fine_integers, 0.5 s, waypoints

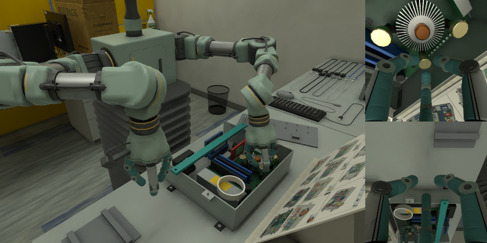R 491 -303 187, 0 0 -100, -87 49 0, 32, tips 0 -24 147, 21 12 147, -21 12 147. L 586 60 72, 22 4 -97, 28 95 10, 27, tips 0 22 146, 19 -10 147, -19 -11 147. Base. Camera 833 -525 587, -62 59 -51, 70 72 -2
49057,-30335,18732,-15872,27082,0,3236,0,-2417,14677,2095,1191,14689,-2089,1236,14695,58627,5982,7234,4344,28893,1063,2712,0,2175,14638,1861,-1044,14669,-1872,-1074,14714,0,0,0

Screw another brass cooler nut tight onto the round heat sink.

49075,-30317,18714,-15756,27237,30,3276,0,-2441,14719,2090,1177,14694,-2146,1258,14696,58571,6007,6556,-4631,28746,123,2716,0,2178,14633,1792,-1066,14672,-1874,-1081,14709,15,39,-11
